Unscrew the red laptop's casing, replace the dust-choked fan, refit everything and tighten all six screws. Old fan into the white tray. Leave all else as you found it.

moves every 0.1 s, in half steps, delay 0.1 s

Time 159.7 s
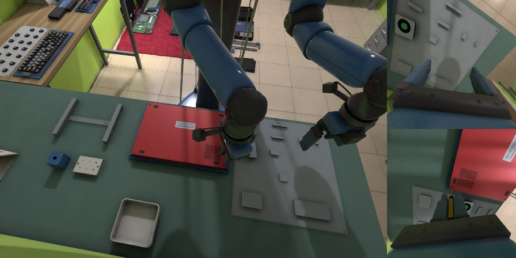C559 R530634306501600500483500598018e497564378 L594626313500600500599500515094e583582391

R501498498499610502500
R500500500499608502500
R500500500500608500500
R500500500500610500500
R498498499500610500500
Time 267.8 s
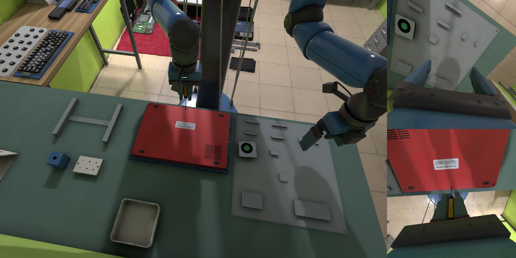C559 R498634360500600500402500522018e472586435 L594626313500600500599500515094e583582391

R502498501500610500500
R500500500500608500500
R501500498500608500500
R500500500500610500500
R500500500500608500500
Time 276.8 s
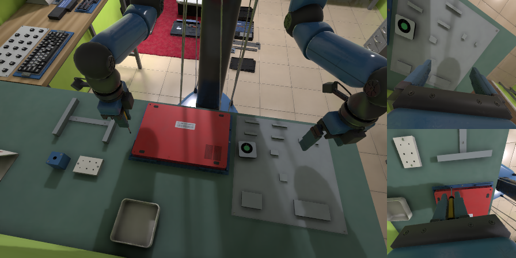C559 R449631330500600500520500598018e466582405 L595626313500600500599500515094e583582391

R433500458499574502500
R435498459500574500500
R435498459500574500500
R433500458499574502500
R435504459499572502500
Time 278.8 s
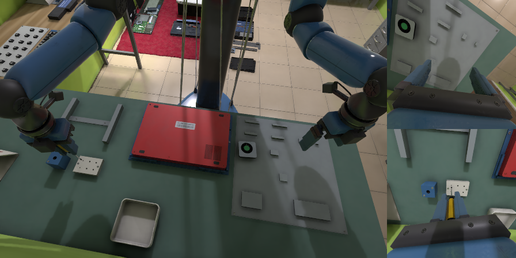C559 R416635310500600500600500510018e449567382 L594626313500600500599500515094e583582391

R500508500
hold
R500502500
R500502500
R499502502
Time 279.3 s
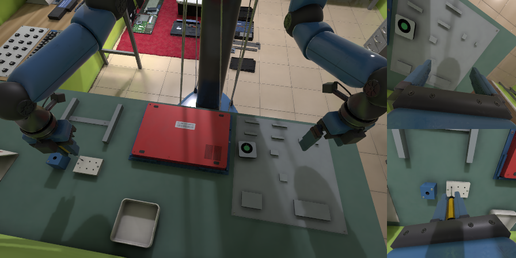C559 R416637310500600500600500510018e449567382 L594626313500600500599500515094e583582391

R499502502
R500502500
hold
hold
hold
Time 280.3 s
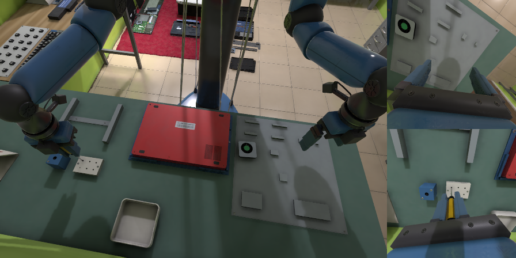C559 R416638309500600500600500510018e449566381 L594626313500600500599500515094e583582391

R505500504
R507500505
R507498505
R507494503
R506486502
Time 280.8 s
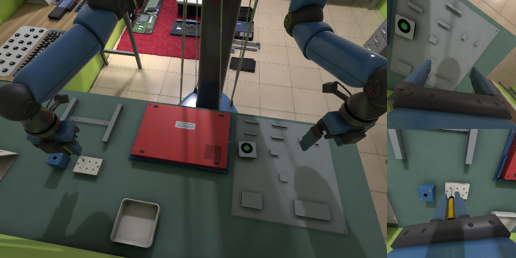C559 R418638310500600500600500510018e450568383 L594626313500600500599500515094e583582391

R506480502
R507476505
R505484504
hold
hold
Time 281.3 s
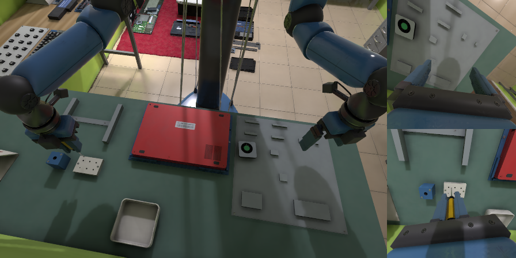C559 R419634311500600500600500510018e451569384 L594626313500600500599500515094e583582391

hold
hold
R504484506500524500500
R512472513500548500500
R522476526500560500500
R532486539500568500500
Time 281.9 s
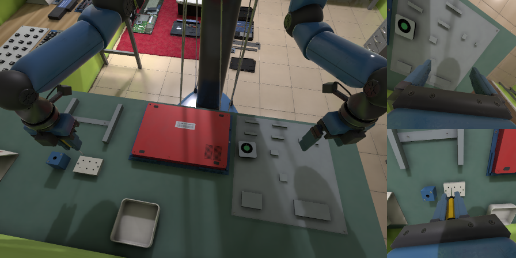C559 R421630313500600500599500486018e453572388 L594626313500600500599500515094e583582390

R536492545500572500500
R538498545501572498500
R538500545501572498500
R538502545500572500500
R539500548500572500500
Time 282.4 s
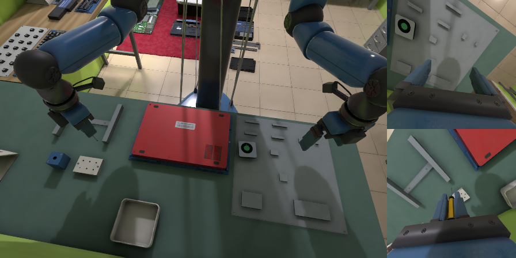C559 R431629325500600499568500426018e461579401 L594626313500600500599500515094e583582391

R539500548501572498500
R539500548501572498500
R538500545500572500500
R538500545500572500500
R538500545501572498500
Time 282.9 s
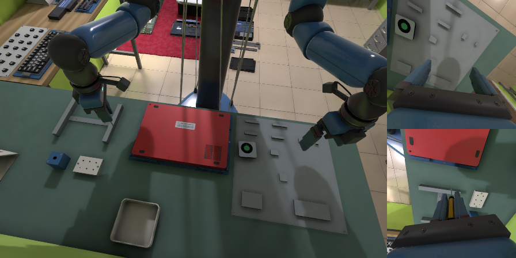C559 R441629338499600499505499400018e467584415 L594626313500600500599500515094e583582390

R538500545501572498500
R539500548500572500500
R539500548502572501500
R538500545501572498500
R538502545501572498500
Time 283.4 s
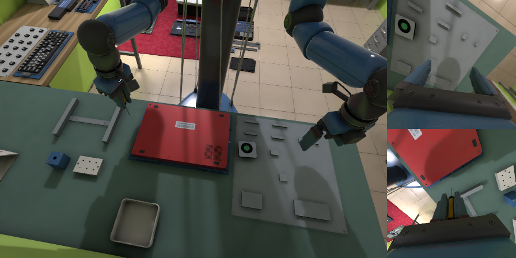C559 R452629351499600500441500420018e472586428 L594626313500600500599500515094e583582390

R538504545500574500500
R538506545500574500500
R538506545500570500500
R532506539500558500500
R523506529501546498500
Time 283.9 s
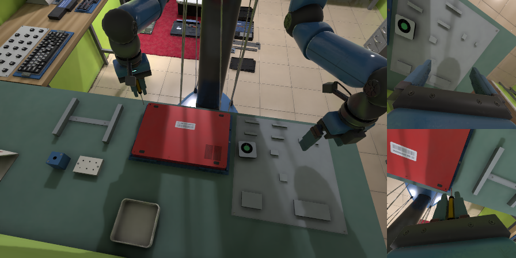C559 R462630363499600500403499474018e474586442 L594626313500600500599500515094e583582390

R511504515501526498500
R503502503
hold
hold
hold
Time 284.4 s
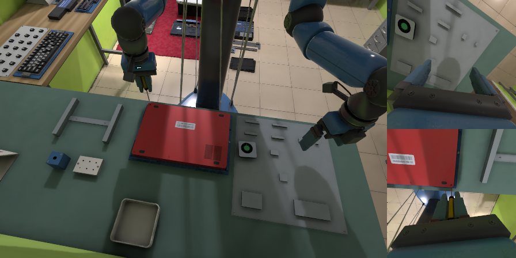C559 R464631366500600500400500490018e474585444 L594626313500600500599500515094e583582391

hold
R501508498
R501516496
R501514498
R500512500
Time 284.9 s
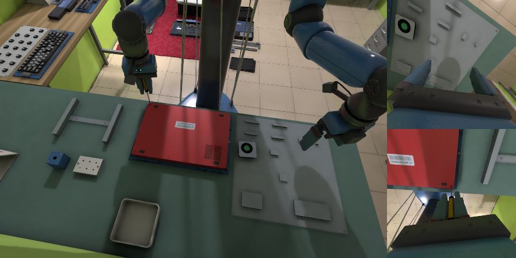C559 R465634366500600500400500490018e474585444 L594626313500600500599500515094e583582391

R500508500
R500506500
R500506500
R500504500
R500504500
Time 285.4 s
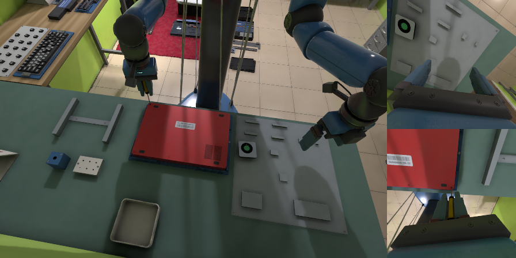C559 R465635365500600500400500490018e474585444 L595626313500600500599500515094e583582391

hold
hold
R500504500500454500500
R500504500500408500500
R500504500500392500500
R499504502500390500500
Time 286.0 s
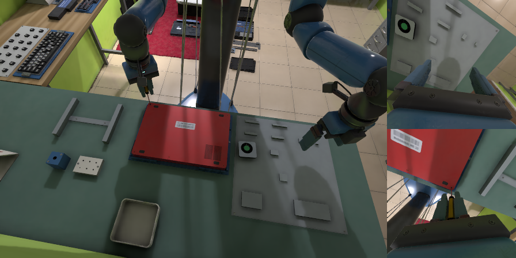C559 R465635365500600500414500449018e474585444 L595626313500600500599500515094e583582391

R499504502500388500500
R500504500500390500500
R500504500500390500500
R500504500501390498500
R500504500503390499500
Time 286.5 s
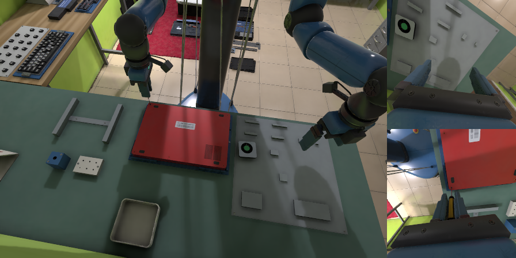C559 R465635365500600499511499401018e474585444 L595626313500600500599500515094e583582391

R500504500502388501500
R500504500500390500500
R500504500500390500500
R500504500500390500500
R500504500500390500500
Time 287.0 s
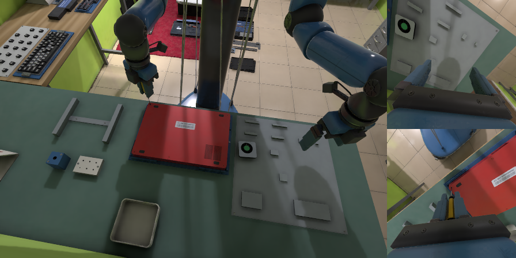C559 R465635365500600500592500460018e474585444 L595626313500600500599500515094e583582391

R500504500500390500500
R500504500500390500500
R500504500500390500500
R500504500500388500500
R500504500500390500500
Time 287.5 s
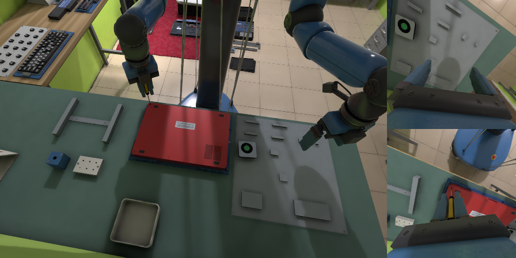C559 R465635365500600500586500550018e474585444 L595626313500600500599500515094e583582391

R500504500500390500500
R499504502500390500500
R499504502500390500500
R500504500500390500500
R500504500500390500500
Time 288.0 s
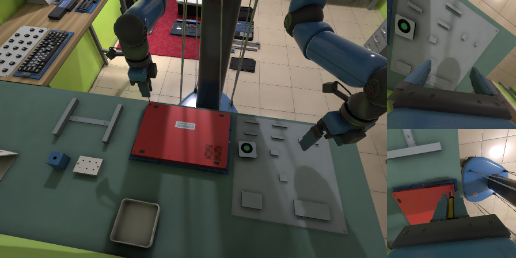C559 R465635365500600500500500600018e474585444 L595626313500600500599500515094e583582391

R499504502500388500500
R499504502500388500500
R499504502500390500500
R499504502500398500500
R500504500500436500500
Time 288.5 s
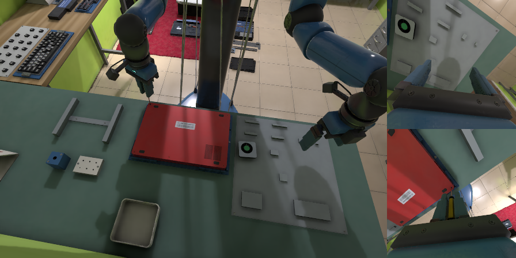C559 R465635365500600499414500551018e474585444 L595626313500600500599500515094e583582391

hold
R500504500500496500500
hold
hold
R500498500
R500494500500508500500
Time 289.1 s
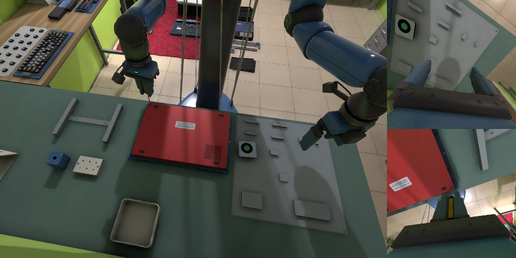C559 R465635365500600499406500534018e474585445 L595626313500600500599500515094e583582391

R500494500500546500500
R500498500500586500500
R500500500500604500500
R500500500500608500500
R500500500500610500500
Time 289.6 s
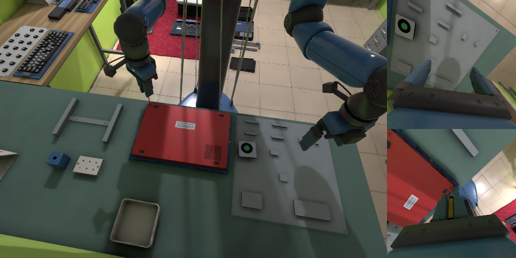C559 R465634365500600500446500584018e474585444 L594626313500600500599500515094e583582391

R500500500500610500500
R500498500500608500500
R500498500500608500500
R500500500500610500500
R500500500500610500500
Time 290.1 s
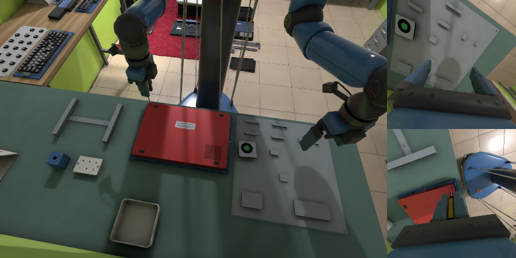C559 R465634365499600500545500589018e474585444 L594626313500600500599500515094e583582391

R500500500500610500500
R500500500500608500500
R500500500500608500500
R500498500500610500500
R499498502500610500500
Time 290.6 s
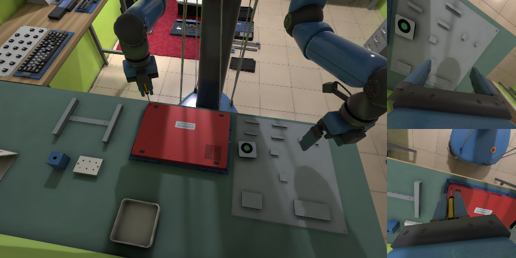C559 R465634365499600500599501516018e474585444 L594626313500600500599500515094e583582391

R499500502498608499500
R499500502498608499500
R500500500500608500500
R500500500500610500500
R500500500500610500500
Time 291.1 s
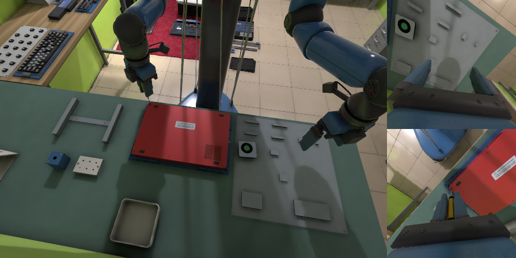C559 R465634365500600500564500423018e474585444 L594626313500600500599500515094e583582391

R500498500500608500500
R500498500500608500500
R499500502500610500500
R499500502500610500500
R500500500500610500500
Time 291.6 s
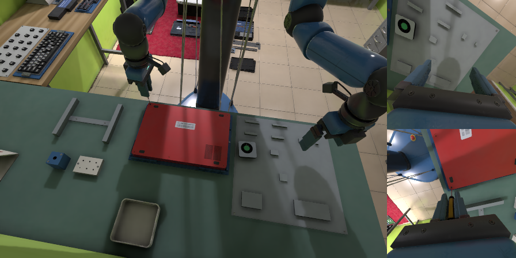C559 R464634365500600500456500410018e474585444 L594626313500600500599500515094e583582391

R502500501500608500500
R502500501499608502500
R500502500499602502500
R500504500500564500500
R500506500500514500500
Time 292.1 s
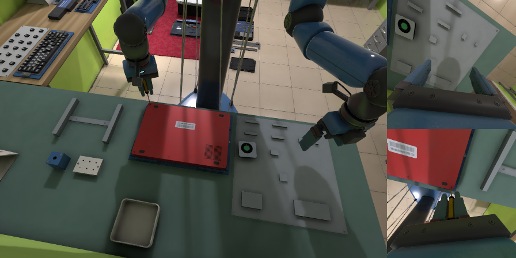C559 R465635365500600500402500480018e474585444 L594626313500600500599500515094e583582391

R500504500500456500500
R500504500500412500500
R500504500500394500500
R500504500501390498500
R500504500501388498500
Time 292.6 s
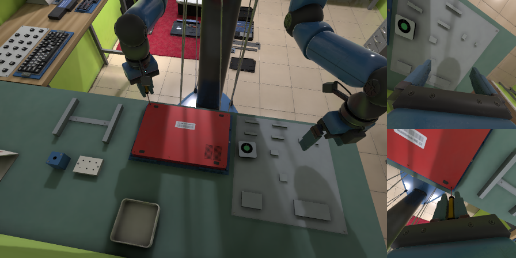C559 R465635365499600500420499440018e474585444 L595626313500600500599500515094e583582391

R500504500501388498500
R500504500500388500500
R500504500500388500500
R500504500501388498500
R500504500501388498500
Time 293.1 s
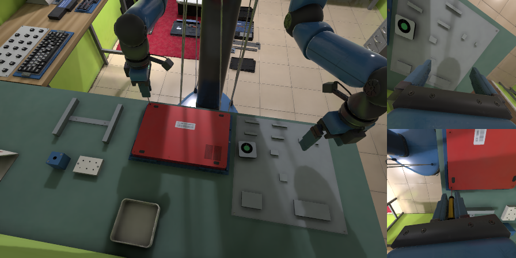C559 R465635365499600500512500401018e474585444 L595626313500600500599500515094e583582391

R500504500500388500500
R502504501500388500500
R502504501502388501500
R500504500502390501500
R499504502501388498500
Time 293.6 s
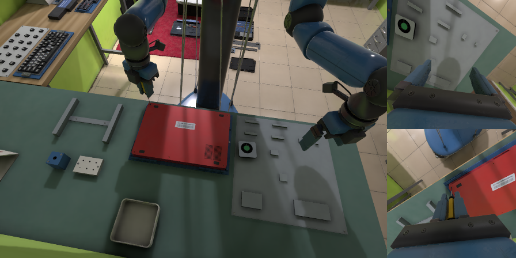C559 R465635365499600499592500460018e474585444 L595626313500600500599500515094e583582391

R499504502501388498500
R501504503500388500500
R501504503499388502500
R499504502502388501500
R499504502502388501500
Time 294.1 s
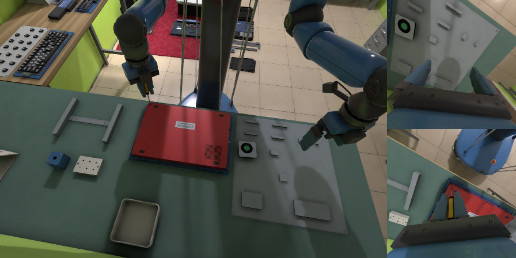C559 R465635365500600499574501567018e474585444 L595626313500600500599500515094e583582391

R499504502500388500500
R499504502500390500500
R499504502500390500500
R499504502500388500500
R500504500499388502500
